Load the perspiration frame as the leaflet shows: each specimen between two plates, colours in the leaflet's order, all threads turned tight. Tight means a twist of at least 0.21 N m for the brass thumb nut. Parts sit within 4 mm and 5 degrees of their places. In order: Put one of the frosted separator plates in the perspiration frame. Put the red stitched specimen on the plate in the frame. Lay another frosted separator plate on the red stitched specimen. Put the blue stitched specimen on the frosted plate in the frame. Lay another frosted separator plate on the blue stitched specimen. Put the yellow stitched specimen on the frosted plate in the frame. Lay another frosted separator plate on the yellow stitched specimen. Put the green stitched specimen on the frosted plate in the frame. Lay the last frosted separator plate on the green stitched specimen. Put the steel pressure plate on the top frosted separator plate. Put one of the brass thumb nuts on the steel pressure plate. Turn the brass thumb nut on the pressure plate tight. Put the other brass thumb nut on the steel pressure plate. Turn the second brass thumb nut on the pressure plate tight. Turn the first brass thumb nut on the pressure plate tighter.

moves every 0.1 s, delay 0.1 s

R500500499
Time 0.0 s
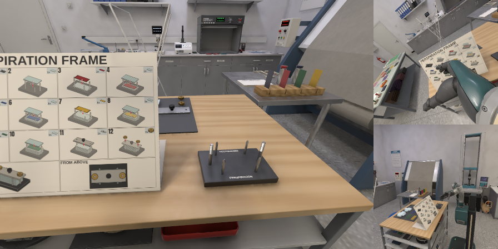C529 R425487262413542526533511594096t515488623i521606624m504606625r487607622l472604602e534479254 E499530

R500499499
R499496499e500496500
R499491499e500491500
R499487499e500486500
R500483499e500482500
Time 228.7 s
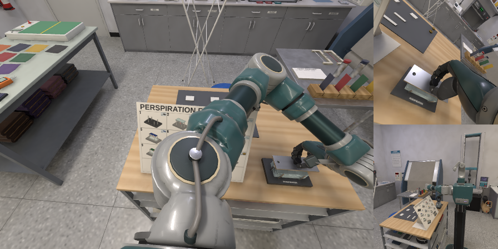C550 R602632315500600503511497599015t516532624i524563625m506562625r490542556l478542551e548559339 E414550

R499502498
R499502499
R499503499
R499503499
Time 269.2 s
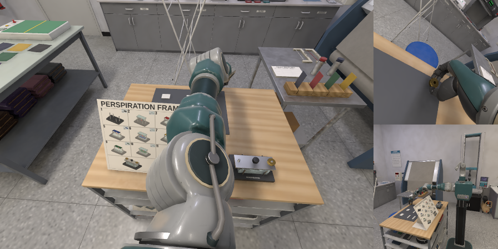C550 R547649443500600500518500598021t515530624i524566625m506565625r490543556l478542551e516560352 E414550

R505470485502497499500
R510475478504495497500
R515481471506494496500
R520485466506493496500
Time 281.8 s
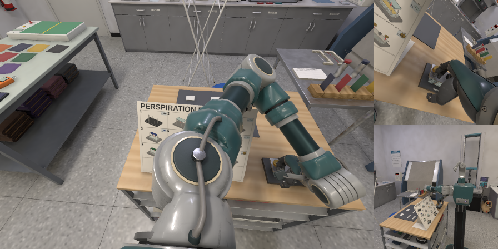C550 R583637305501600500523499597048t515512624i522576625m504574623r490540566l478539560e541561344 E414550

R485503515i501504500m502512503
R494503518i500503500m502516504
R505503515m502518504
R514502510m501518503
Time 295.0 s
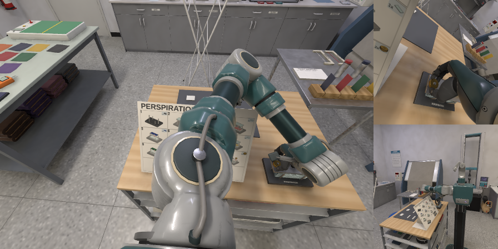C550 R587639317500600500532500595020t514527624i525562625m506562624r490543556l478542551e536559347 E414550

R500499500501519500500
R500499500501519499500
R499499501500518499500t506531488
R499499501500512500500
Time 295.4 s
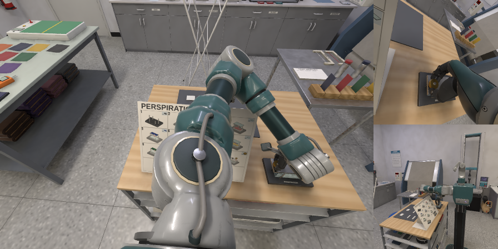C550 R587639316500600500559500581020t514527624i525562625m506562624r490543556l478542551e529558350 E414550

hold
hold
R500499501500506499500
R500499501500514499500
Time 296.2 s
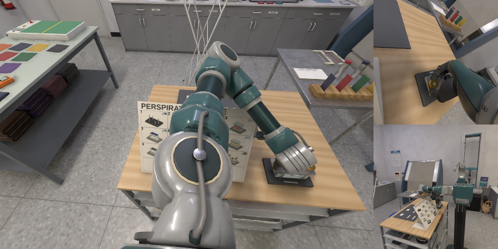C550 R587640316500600500582500557020t513527624i525562625m506562624r490543556l478542551e520557353 E414550

R500498501500510499500
Rt508532488i496484494m500488495
R500499501
R500499501500500500500
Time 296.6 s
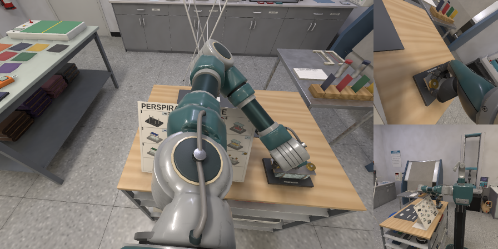C550 R587639316500600500587500549020t514527624i525562625m506562624r490543556l478542551e517556353 E414550

hold
hold
R499500499500500500500
hold
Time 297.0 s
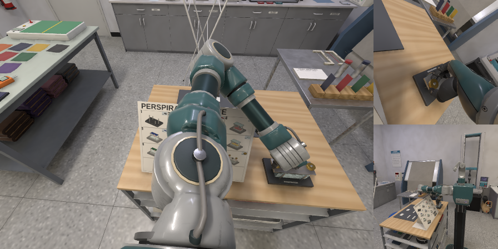C550 R587639316500600500587500549020t515527624i525562625m506562624r490543556l478542551e517556353 E414550

hold
hold
R499499499
hold
hold
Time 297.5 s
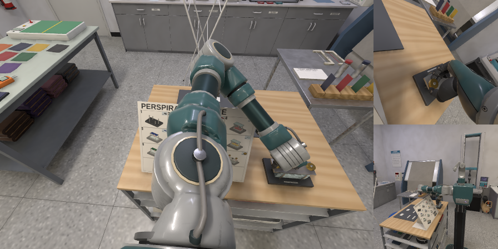C550 R587639316500600500587501549020t516527624i525563625m506562624r490543556l478542551e517556353 E414550

hold
Rt505530489
Rt502515496i498492498m500494498
Rt500499500i500501500m500500501
Rm500501500
Rt500499500i500501500m500502500
Rt500499500i500502500m500502499
Rt500498500i500503500m500503500
Rt500493500i500510500m500508500r500499502l500500502
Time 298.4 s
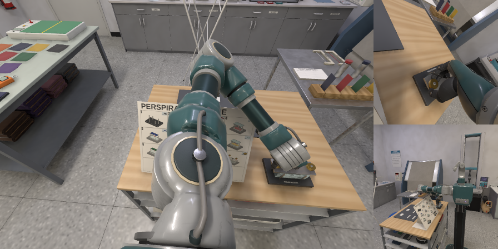C550 R587639316500600500587500549026t516524624i525566626m506565625r490543556l478542551e517556353 E414550

R499500499t500494500i499508500r500498506l500499503
Rt500497500i499505500r500499504l501497504
Rr500499507l501498505
Ri499500500l500500503
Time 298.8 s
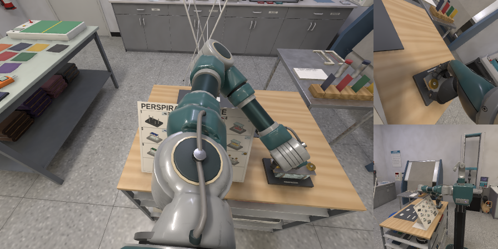C550 R587639316500600500587500549039t516519624i524573626m506573625r490541561l479539555e517556353 E414550

R499499501r500499505l500500503
R500499501500487500500t499501500r500500502
R500499500500466499500r500500501
R500500498500453500500l500500501
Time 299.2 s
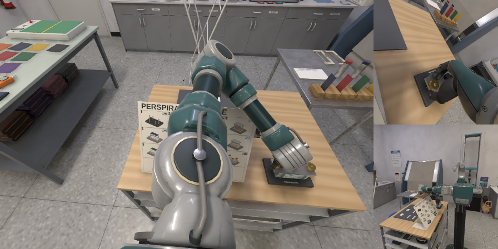C550 R587639316500600499575500566038t515520624i523573626m506573625r490540566l478539558e523557351 E414550

R500500498500449500500
R499499499500448500500
R498499499500448500500l501500501
R498500499500448501500
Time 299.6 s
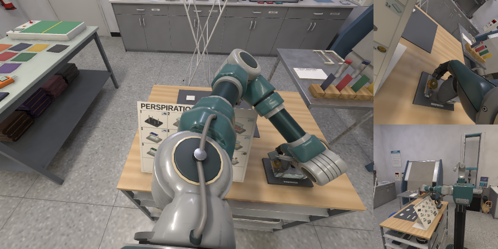C550 R587639317501600500511500599038t515520624i523573626m506573625r490540566l478539559e538560346 E414550

R499500499500448501500
R499500498499448500500
R499499498499448500500
R499499499500448501500
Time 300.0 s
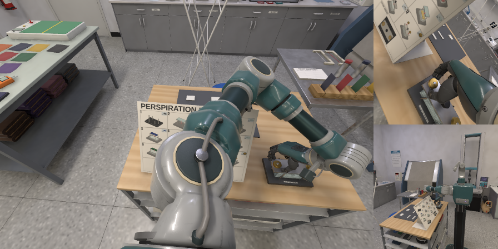C550 R587639317501600500440501580038t515520624i523574626m506573625r490540566l479539560e544563342 E414550

R499499499500449501500
R499500499500462500500
R499499500500482500500
R499499499
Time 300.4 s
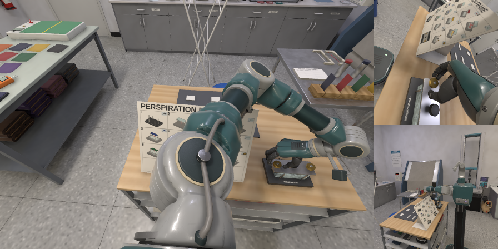C550 R587639316500600500408500539038t515520624i523574626m506573625r490540566l479539560e544564341 E414550

R499499499500500500500i500499500
Rt500505501i500493500m500495501
Rt500511501i500488500m500489501
Rt500511500i500487500m500488500
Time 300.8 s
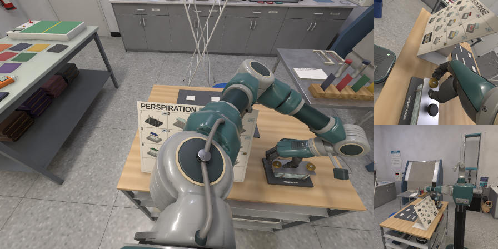C550 R587639317500600500408500538033t515522625i523570626m506571626r490540566l479539560e544564342 E414550

Rt500509499i500498499m500498499
Rt501513496i499494497m499493496r500500499l500500499
Rt503525490i498489495m499488493r500500497l500500497
R499500499t503527489i498485495m499484493
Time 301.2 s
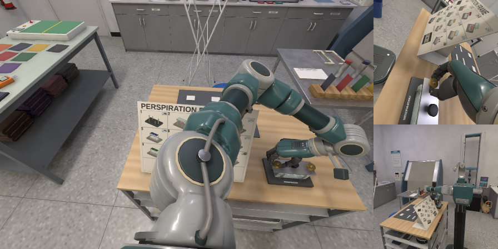C550 R587639317500600500408500538024t515528624i524566625m506568626r490540565l479539559e544564342 E414550

Rt504529488i498484495m499482492r500500497
Rt504530488r500500497l501501498
Rm499482492l501501498
Rr500500497l501501498
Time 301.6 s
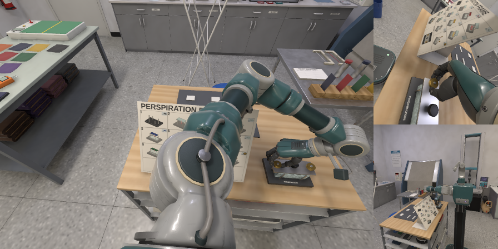C550 R587639317500600500408499538020t515529624i525565625m506564624r490540561l479540555e544564342 E414550

Rt503526490i497485495m500490496r500500497l500500498
Rt503521493i497488496m500493498l500500498
Rr500501497l500500498
Rl500500498
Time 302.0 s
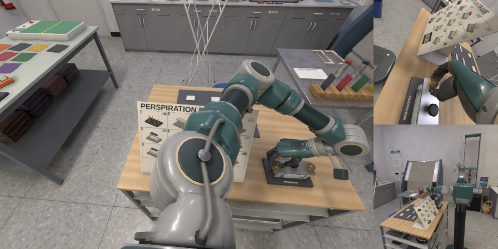C550 R587639316500600500408500539021t515529624i524565625m506564625r490540559l479540553e544564342 E414550

R499499499500504500500l500501498
R499499499500511500500
R499499499500515499500t503523492i498487496m499491496r499501499l500501499
R499499500500517499500t504521493m499492497
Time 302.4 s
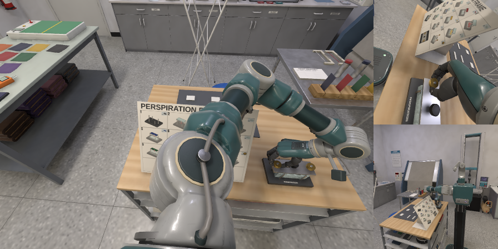C550 R587639316500600500413500550021t514529624i524566625m506565625r490541556l478541551e544564341 E414550

R499499500500517500500r499502499
R499499500501517500500m500492497
R499499500501517500500t504524491i498486495m500491496
R499499500500517500500t505527490i497484495m500489496
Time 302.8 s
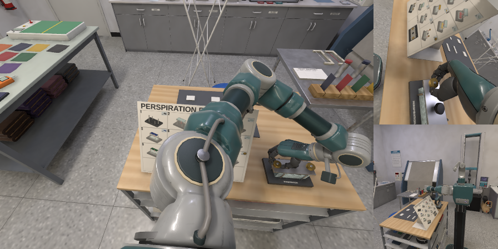C550 R587639317500600500426500567021t514529624i524565625m506564624r490543556l478542551e544563341 E414550

R499499500500512500500t505530487i497483494m500488495
R499499500500506499500
R499499500
hold
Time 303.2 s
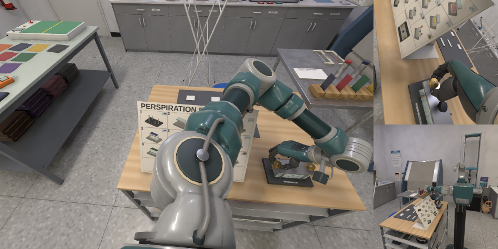C550 R587639317500600500437500577020t513529624i524565625m506564624r490543556l478542551e544563342 E414550

hold
R499499500500503500500
R499499500500509500500
R499499500501514500500t507530488
R499499500501515499500
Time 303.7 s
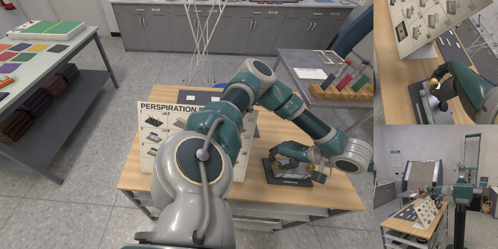C550 R587639316500600500443500582020t513529623i524565625m506564624r490543556l478542551e544563342 E414550

R499499500500515499500
R499499500500515500500
R499499500500515500500
R500499500500515499500t510531487
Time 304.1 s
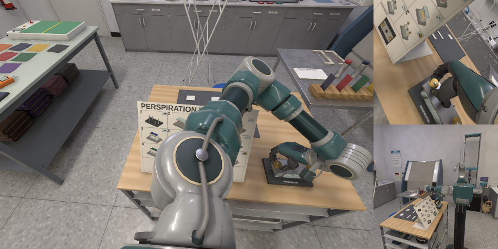C550 R587639316500600500460500591020t512529623i524564625m506564624r490543556l478542551e543562342 E414550

R500499500500512499500
hold
hold
R499499500500502500500t512531487m499487494
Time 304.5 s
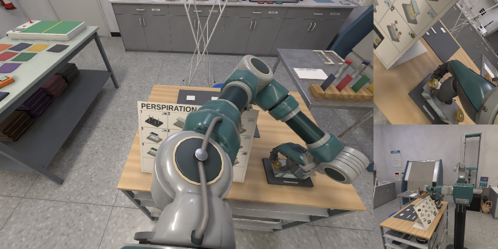C550 R587639316500600500474500597020t511529623i524564625m507564624r490543556l478542551e543562343 E414550

R499499500500506500500
R499499500500510500500
R499499500500508499500
hold
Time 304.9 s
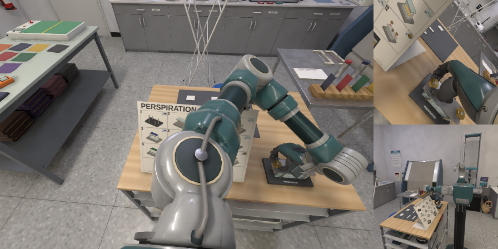C550 R587639316500600500483500599020t512529623i524564625m506563624r490543556l478542551e542561343 E414550

R498499500t512531487i497483494m499490496
hold
Rt509524492i497487496m500493498
Rt503508498i499495499m501499499
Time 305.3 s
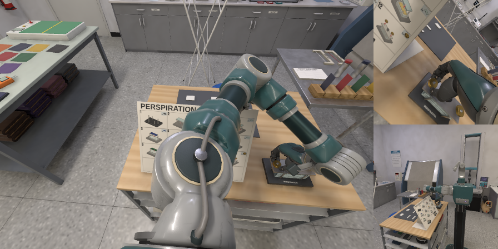C550 R587639317500600500484500599019t513529624i524565625m505561623r490543556l478542551e541561344 E414550

Rt499500500i500501500m501501500
Rt500499500m500502500
Rt500499500i500502500m500503500
Rt501499500i500503500m500503500
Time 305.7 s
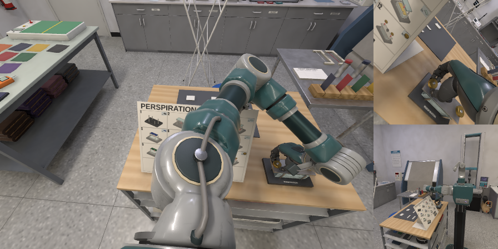C550 R587639317500600500485500599024t511526624i524566625m506563624r490543556l478542551e541561344 E414550

Rt502495499i500506500m500507500r500499501l500499501
Rt503493500i500506500m500508501r500499502
Rt503494500r500498506l501498505
Rt502498500m500504501r500499504l501499504
